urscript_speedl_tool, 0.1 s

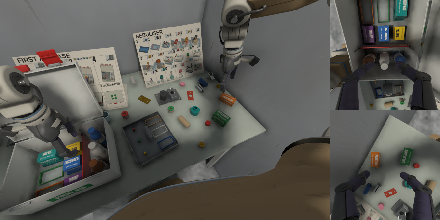R 281 384 445, 29 96 3, -59 20 -78, 71, tips 0 -44 146, 0 44 147. L -294 392 170, 0 100 0, -39 0 92, 49, tips 0 33 146, 0 -32 146. Base. Camera 566, 0 80 61, 100 0 0

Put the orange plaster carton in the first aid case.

speedl(in_tool([-0.004, 0.008, -0.009, 0.00, 0.00, 0.00]), a=5) # right
rq_move(111) # right
set_thumb([0.000, 0.000, 0.000]) # right
set_index([0.000, 0.000, 0.000]) # right
speedl(in_tool([0.011, 0.000, 0.002, 0.00, 0.00, 0.00]), a=5) # left
rq_move(156) # left
set_thumb([0.000, 0.000, 0.000]) # left
set_index([0.000, 0.000, 0.000]) # left
set_base([0.005, -0.175, 0.01])
